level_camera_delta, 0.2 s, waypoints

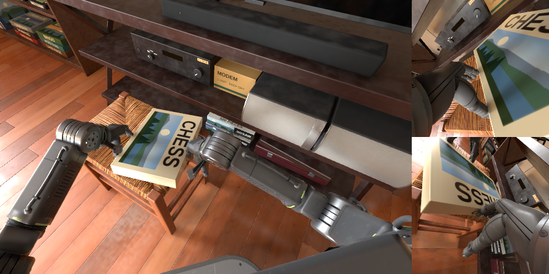R -26 569 337, 1 100 0, -53 0 85, 78, tips 13 -11 103, 22 72 108, 2 88 106, -11 90 102, -24 88 86. L -263 568 394, 0 100 0, -18 0 -98, 81, tips 11 9 103, 19 -89 104, 3 -90 105, -11 -90 102, -24 -88 86. Camera 916, 0 80 60, 100 0 0

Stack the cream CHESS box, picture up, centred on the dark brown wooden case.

R506497466500499501503t500500500i510522492m501503499 L524499495501518500500t510497501i507496498m500500500
